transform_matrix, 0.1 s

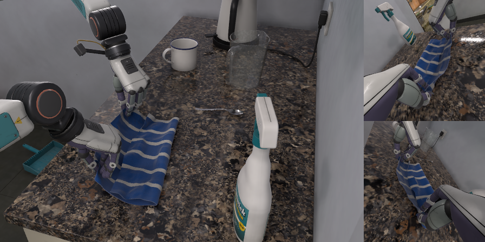R 534 18 55, -8 -2 -100, 75 65 -7, 0, tips 15 38 123, 21 53 120, 4 49 124, -12 48 120, -28 50 106. L 517 233 54, -13 1 -99, -84 53 11, 0, tips 16 -40 123, 21 -59 122, 4 -49 123, -13 -48 119, -28 -50 106. Camera 815 -491 574, -17 79 -59, 98 21 1
right matrix: -0.652 0.754 -0.079 0.534 0.758 0.653 -0.016 0.018 0.039 -0.070 -0.997 0.055; gripper: 0.000; thumb: 0.015 0.038 0.123; index: 0.021 0.053 0.120; middle: 0.004 0.049 0.124; ring: -0.012 0.048 0.120; little: -0.028 0.050 0.106
left matrix: -0.525 -0.842 -0.127 0.517 -0.849 0.528 0.008 0.233 0.060 0.112 -0.992 0.054; gripper: 0.000; thumb: 0.016 -0.040 0.123; index: 0.021 -0.059 0.122; middle: 0.004 -0.049 0.123; ring: -0.013 -0.048 0.119; little: -0.028 -0.050 0.106

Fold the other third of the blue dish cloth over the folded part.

right matrix: -0.653 0.754 -0.079 0.533 0.757 0.654 -0.016 0.018 0.039 -0.070 -0.997 0.055; thumb: 0.016 0.049 0.119; index: 0.021 0.048 0.120; middle: 0.004 0.045 0.122
left matrix: -0.524 -0.842 -0.127 0.515 -0.850 0.527 0.008 0.234 0.060 0.112 -0.992 0.054; thumb: 0.015 -0.043 0.122; index: 0.021 -0.060 0.122; middle: 0.004 -0.047 0.122
